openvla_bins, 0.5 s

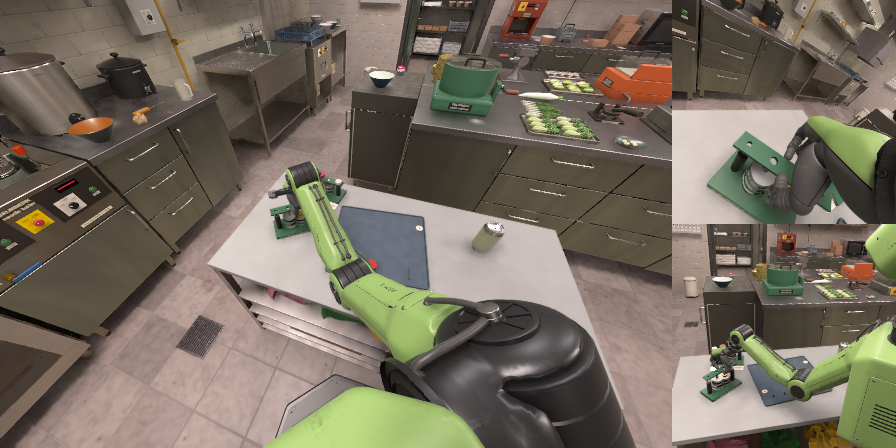R -144 -55 767, -4 67 74, -37 -70 61, 12, tips 18 27 107, 18 65 108, 6 45 63, -10 43 56. Head -28 49. Camera 633, 0 -66 -75

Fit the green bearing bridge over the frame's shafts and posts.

128 130 131 130 127 121 0 128 128 128 128 128 128 128 128 128 128 128 128 128 128
